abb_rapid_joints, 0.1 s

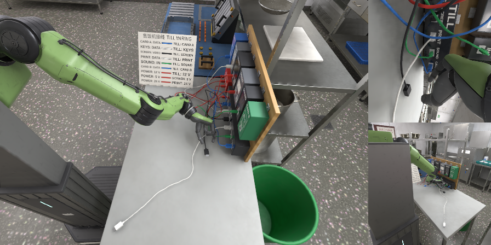R joints -21 51 64 -92 63, 71 -676 884, -85 -12 -51, 8 -99 9, 21, tips 15 22 125, 15 72 126, 6 44 74, -10 40 66. Torso joints 831. Base. Camera -387 -530 1628, 61 -4 -79, -4 -100 2
MoveAbsJ [-20.8,51.0,64.4,-91.8,63.2], vmax, fine, tool0;
g_MoveTo 20.9;
Set_thumb [14.8,21.9,124.6];
Set_index [15.5,71.9,125.6];
Set_middle [6.3,43.8,74.3];
Set_ring [-9.9,40.1,65.8];
Set_torso [830.7];
Set_base [0.0,0.0,0.0];

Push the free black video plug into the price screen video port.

MoveAbsJ [-20.6,50.9,64.3,-91.8,63.0], vmax, fine, tool0;
Set_thumb [14.9,21.9,124.5];
Set_index [15.4,72.0,125.6];
Set_middle [6.3,44.5,75.2];
Set_ring [-9.9,40.1,65.7];
Set_base [-0.7,0.0,0.1];
